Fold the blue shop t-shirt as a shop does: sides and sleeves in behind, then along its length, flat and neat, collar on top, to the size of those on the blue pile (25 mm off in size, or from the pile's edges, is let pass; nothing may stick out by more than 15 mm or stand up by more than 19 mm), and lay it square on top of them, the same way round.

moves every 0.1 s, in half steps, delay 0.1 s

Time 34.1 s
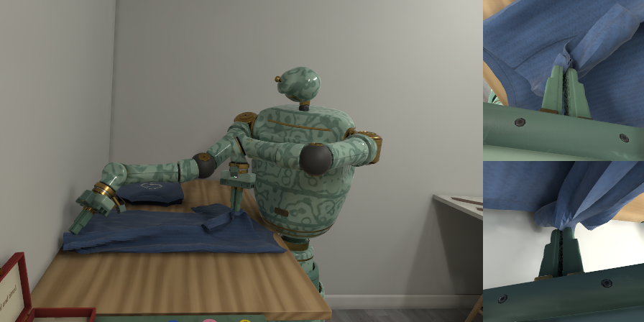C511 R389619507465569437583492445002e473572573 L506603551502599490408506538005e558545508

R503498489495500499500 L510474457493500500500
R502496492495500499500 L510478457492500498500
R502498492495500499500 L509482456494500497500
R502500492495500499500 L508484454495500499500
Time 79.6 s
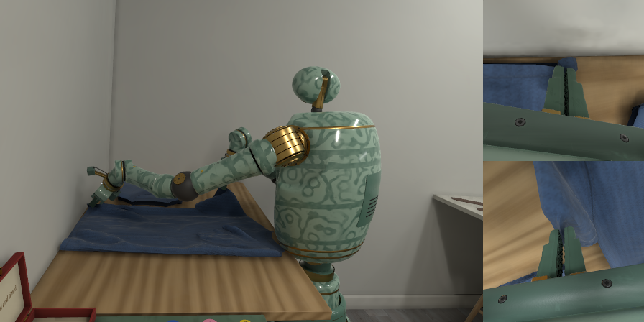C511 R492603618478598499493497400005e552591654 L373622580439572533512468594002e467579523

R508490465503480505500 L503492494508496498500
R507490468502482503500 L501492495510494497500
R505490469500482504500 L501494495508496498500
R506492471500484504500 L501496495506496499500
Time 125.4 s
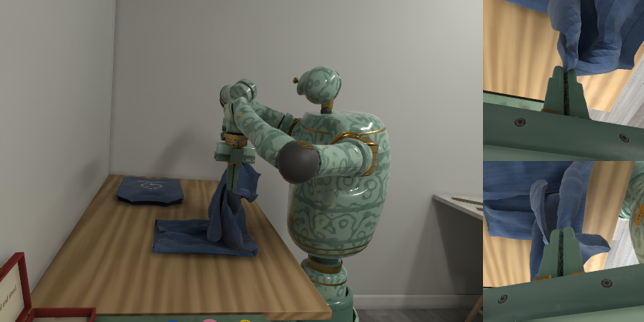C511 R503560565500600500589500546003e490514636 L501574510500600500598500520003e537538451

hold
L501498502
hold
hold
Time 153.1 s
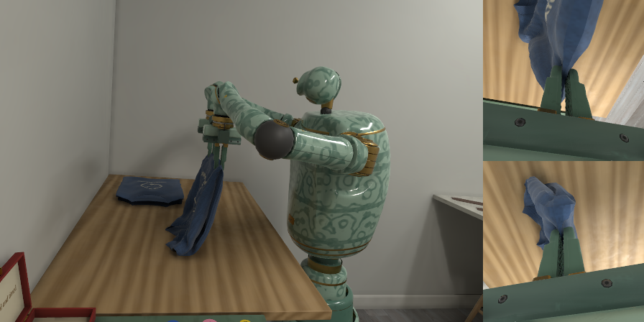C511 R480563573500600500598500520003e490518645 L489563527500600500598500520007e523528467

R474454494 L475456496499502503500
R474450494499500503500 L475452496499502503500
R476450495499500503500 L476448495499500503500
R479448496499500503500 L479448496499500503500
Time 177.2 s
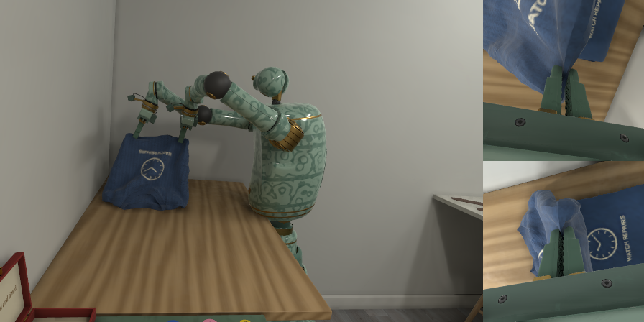C511 R393565641464593493481500598003e456539698 L439565650476594524481472594007e480501572

R504510555500498496500 L504510555499500498500
R497518555502498496500 L497518555499500498500
R492526553502500496500 L492524553499500498500
R486532547501500497500 L488532546
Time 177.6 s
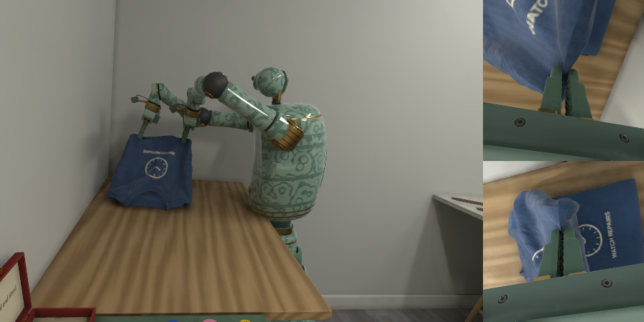C511 R394567652467594493480500598003e455542708 L440567662477595523481473594007e477502583

R485538541500500496500 L486538540499500498500
R483542535 L482540533
R485544530501500497500 L483542531
R486542527 L486544527502500499500
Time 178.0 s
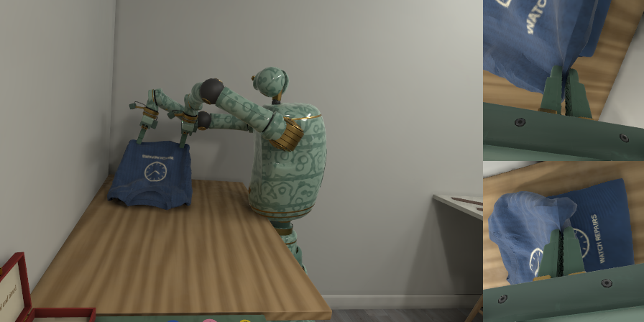C511 R391575661470595494480500598003e455547714 L436575671479595521481474595007e474508593

R485542525502500499500 L486542524499500498500
R487538521502500499500 L486538520
R488534519501500497500 L488534519500500500500
R488528516 L489530518
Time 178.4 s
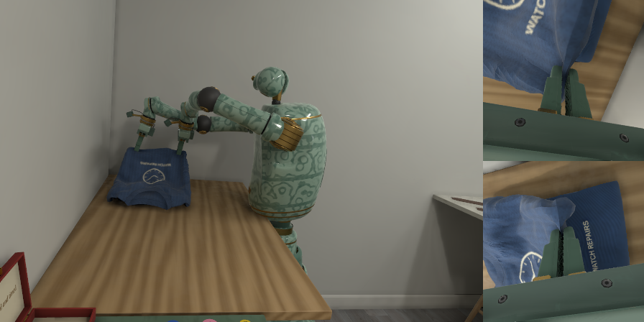C511 R387585667472596495481500598003e456552716 L433584676480596521481475595007e472516600

R493524511 L492524514500500500500
R498514508 L497514506
hold
R500498500 L502498499
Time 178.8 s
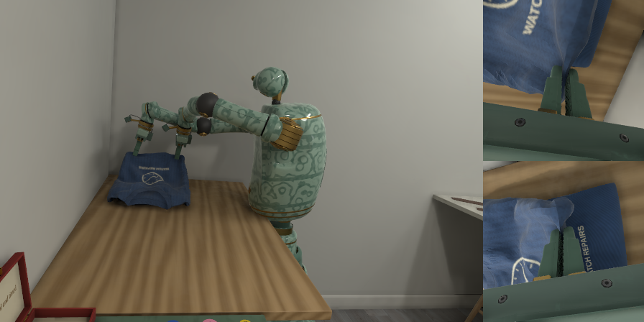C511 R385590670473596495481500598003e456554716 L431590679481596521481476595007e471521604

hold
hold
hold
hold
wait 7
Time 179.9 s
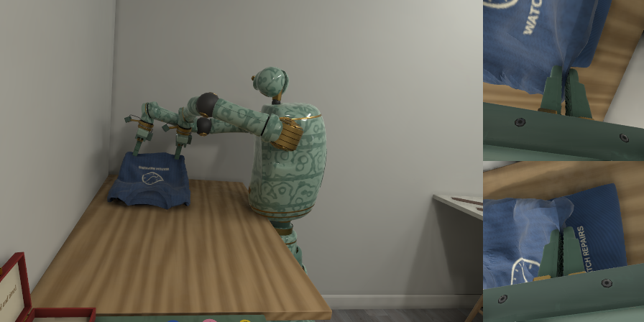C511 R385590670472596495481500598003e456554716 L431590679480596521481475595007e471520604

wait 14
R502498499 L502500499
R503498494500498500500 L501500495 B500498499
R503498485 L502498487 B501496498
R503498477 L502498480500498500500 B502494496
R503498470500498500500 L505500472 B502492495
R507498464500496500500 L506500466500498500500 B502489494
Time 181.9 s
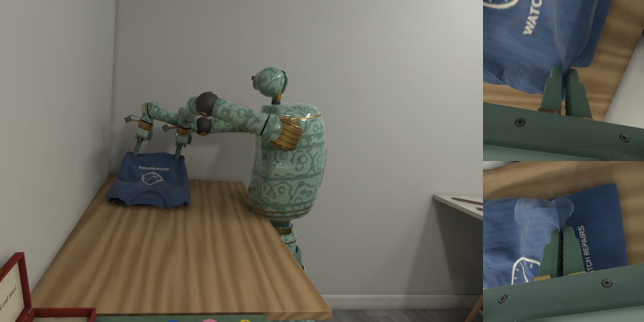C511 R385590669473596495480500598003e456553716 L431590679480596521481475595007e470520603

R508498458 L507498464500496500500 B502487493
R507500457500496500500 L507498461499496498500e502480468 B503486491
R507500452 L507498457499496498500e503480466 B503486491
R507498448498496501500 L506498455500496500500 B503485491
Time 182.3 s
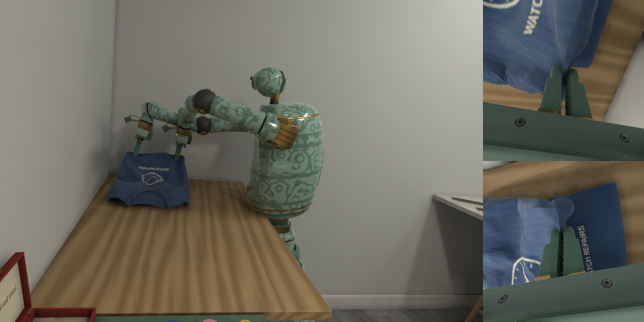C511 R385590670473596495480500598003e455553717 L431590679481596521481475595007e467517603

R508498447 L508498454500496500500 B503485491
R510498450500496500500 L507498457500496500500 B503485491
R508498454500496500500 L506500459500496500500 B503486492
R507498457501496502500 L507500461 B502487493
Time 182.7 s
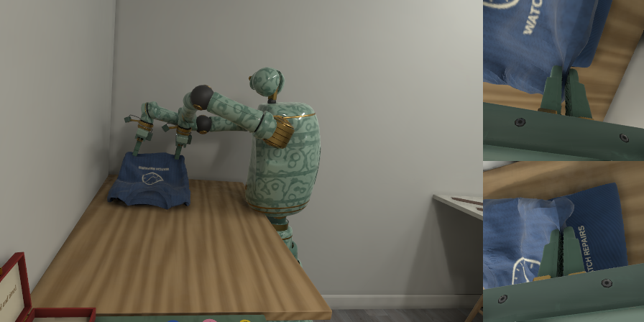C511 R385590669473596495480500598003e455551717 L431590679480596521481475595007e464514603

R507498461 L508498465499498498500 B502489493
R506498466500498500500 L506498471499496498500 B502490494
R504498475 L503498477 B502492495
R502498483498498501500 L503500485 B501495497
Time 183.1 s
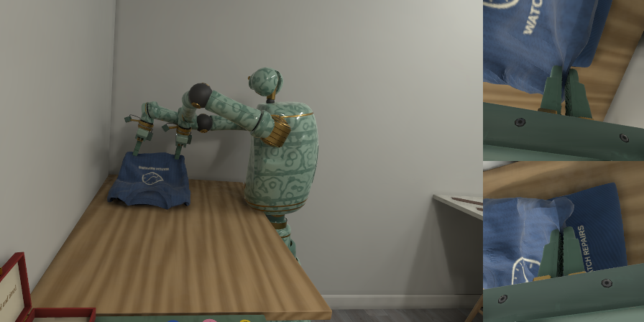C511 R385590669473596495481500598003e456550717 L431590679481596521481475595007e463512603

R501498490 L502498492 B500497498
L502498496
hold
hold
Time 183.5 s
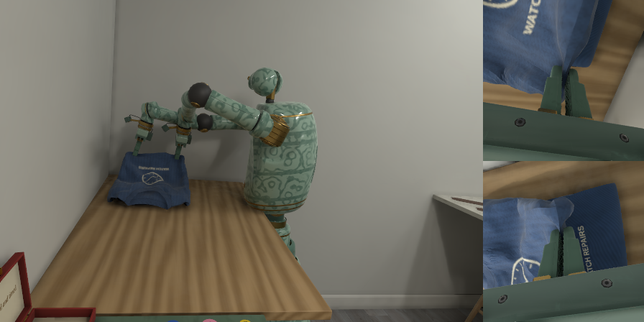C511 R385590670473596494480500598003e456549718 L431590679481596521481475595007e462512603

hold
hold
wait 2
R498508508 L498508508
R494516517 L494518517
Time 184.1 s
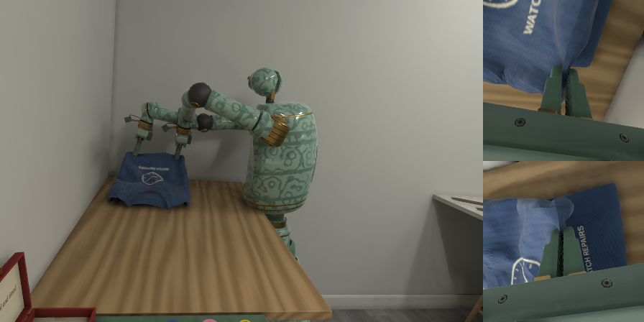C511 R385590670473596494481500598003e456549718 L431590679481596521481476595007e462512603

R492524526 L493524525497500499500
R491528528 L491528528
R490532531499500503500 L489532529
R489534532 L490534531498498501500
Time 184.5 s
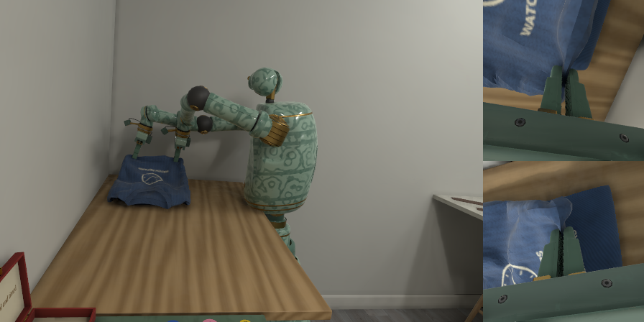C511 R383595675473596494481500598003e456552721 L429595684482596520481477595007e460516609

R489538532 L491536533
R489538532 L490538534498500501500
R490540531501500502500 L490540531
R492538530 L491538528498500501500
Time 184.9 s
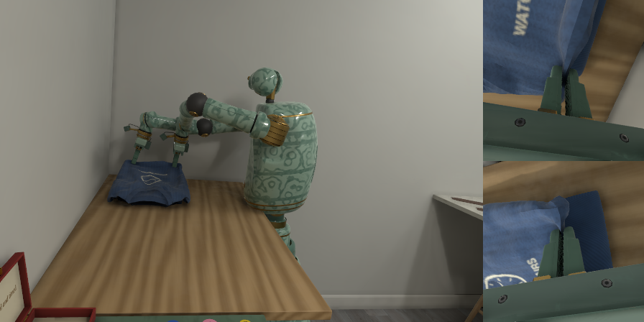C511 R381603681472596494481501598003e456556725 L426603691481597518481478596007e459523618

R493536527 L492536526
R493534525 L493534525498500501500
R493530520 L496530521
R496524516 L496524516
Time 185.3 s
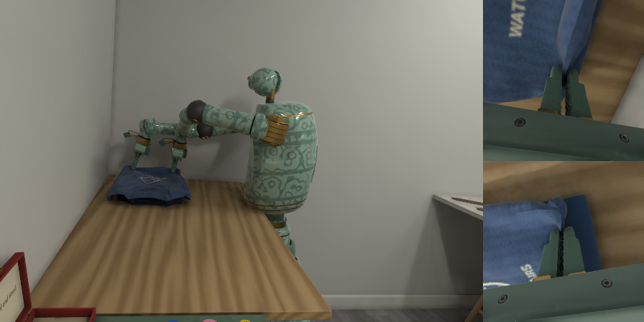C511 R379611687472596494481500598003e457560727 L424611696481597517481480596007e459530625

R499512510 L498512508500500500500
hold
hold
hold
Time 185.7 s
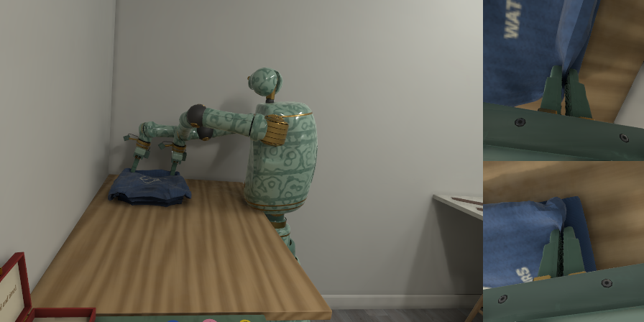C511 R378615689471596494481500598003e457561727 L424615698482597516481480596007e459534628

R500500500
hold
hold
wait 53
R500510504501498502500 L501512506
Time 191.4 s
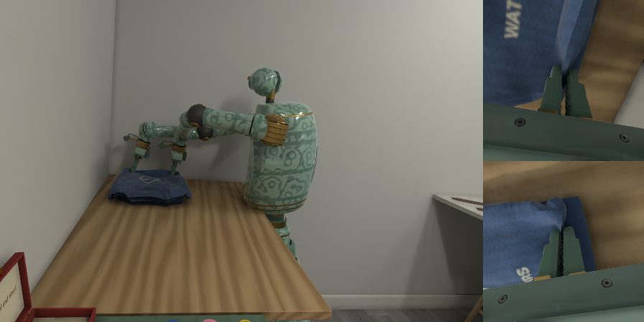C511 R378615689471596494481500598003e457561727 L424615698481597517481480596007e459534628

R501522509 L500522512
R499526510499500503500 L500526512
R499524510 L501522509
R500518507 L501516506
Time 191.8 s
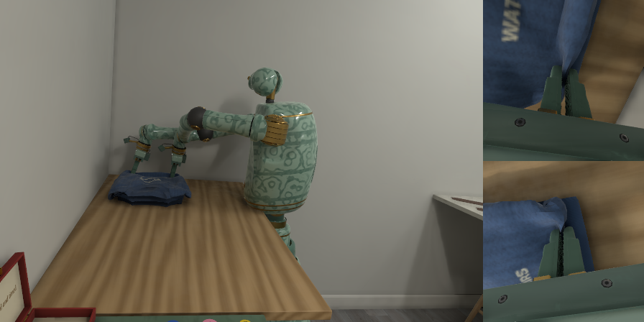C511 R378618691470595494480500598003e458563728 L423619700482597516481480596007e459537630

R500510504500500500511 L500512504500498500507
R500506504 L500508507
R500502507500500500521 L500502507500500500510
R499500510 L499500510
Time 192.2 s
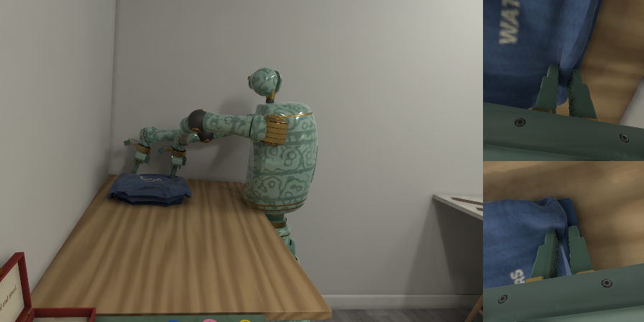C511 R377621692470595494480500598014e458564729 L423621701481597516480480596014e460539632

R499500510500500500510 L499500510500500500510
R497500511 L500500512
R497498511500500500508 L498498513500500500509
R499494510 L498496513
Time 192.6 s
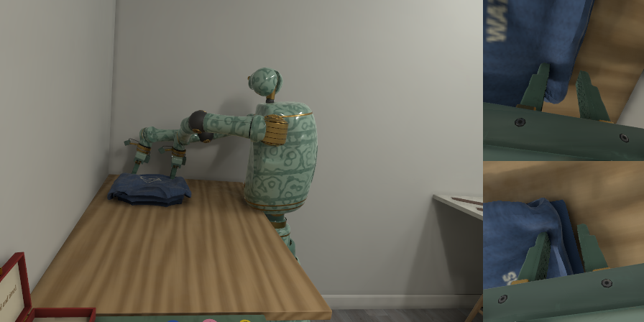C511 R377621694470595494480500598034e458564730 L423621704482597516480480596034e461540634

R501492509 L498494508
L500496504
hold
hold
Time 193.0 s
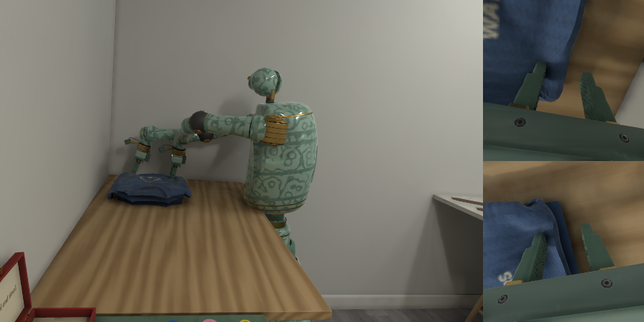C511 R377620696470595494480500598042e458564731 L422620705482597516481481596043e461541636

hold
hold
L500500500
L498500501
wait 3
R499486503502500499500 L501486502
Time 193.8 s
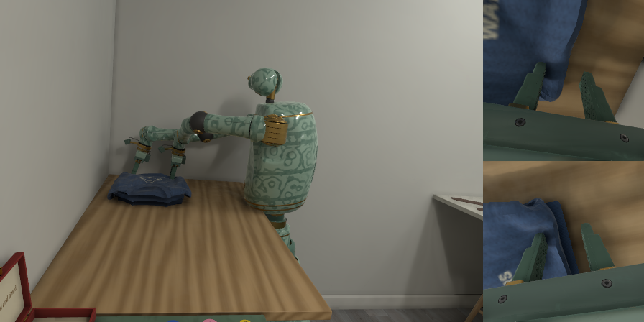C511 R377620696470595494480500598042e458564731 L422621706482597516480481596043e461541636

R499470505 L501472502503500501500
R501456502 L503458498
R501448495 L503448494
R504442484 L504442484
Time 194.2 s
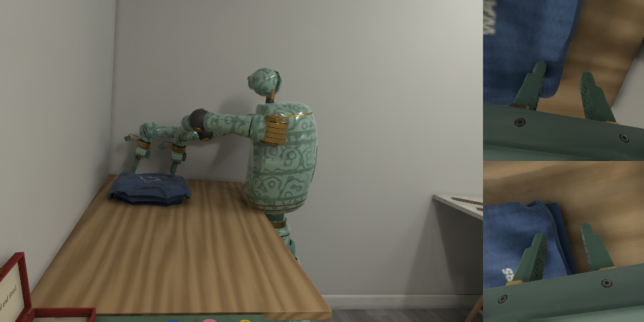C511 R376615697471595495480500598042e458562732 L422615706481597517481479596043e461537634

R506442474 L506444474
R508450465 L506448466
R508458465 L507458464
R505476476 L505476476
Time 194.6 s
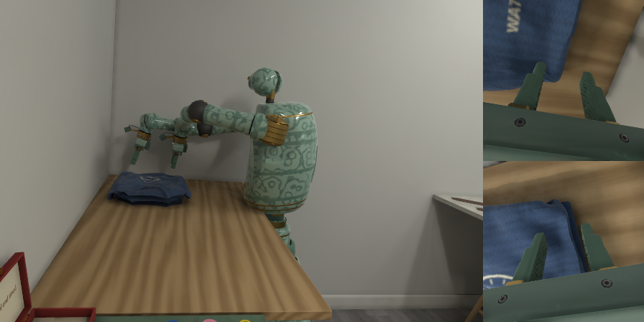C511 R377603692471595495480499598042e456558731 L423604701481597517481479596043e460528628

hold
hold
R501498502
hold
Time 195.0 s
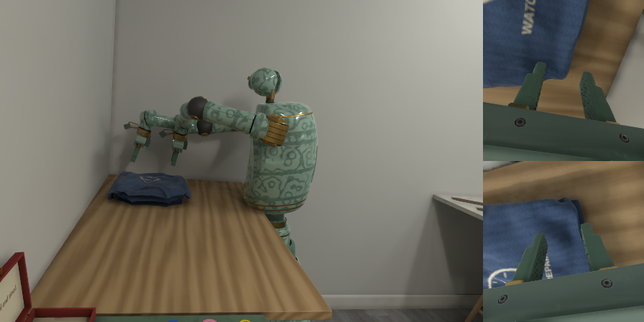C511 R378601689471596495480499598042e456556729 L424601698481597517481479596043e459526624

R503496498 L503498498
R505490493 L507488484
R507480484 L512476470
R510468478499500503500e497486502 L519468457500502500500
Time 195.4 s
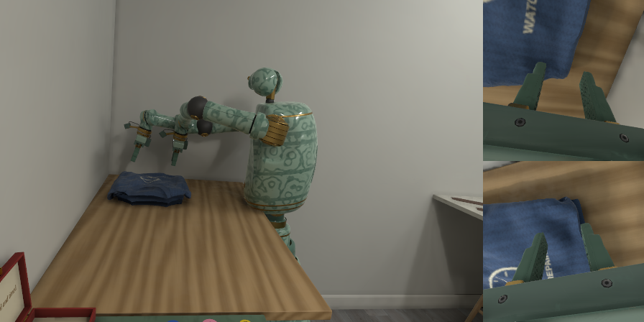C511 R378600688471596495480500598042e456556729 L424600697481597517480479596043e459525623

R513464474 L522464450499502498500
R514462473499500503500 L523462445
R514460469499500503500 L528460440
R516460463499500503500 L531460434499500498500
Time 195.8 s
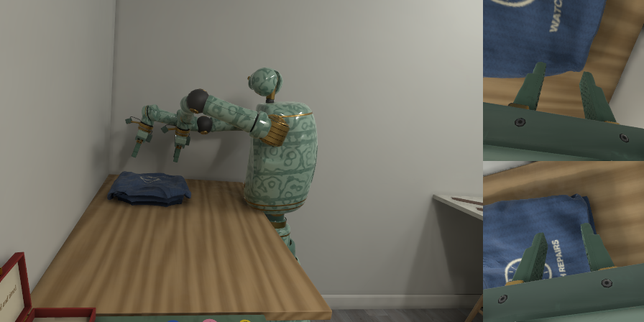C511 R381592683469595494480500598042e455553729 L429593686482597517481479596043e460517612

R516460460499500503500 L533462430498500497500
R517462458499500503500 L537464428
R519466457498500504500 L538468427
R519468454499500505500 L543472426500500496500
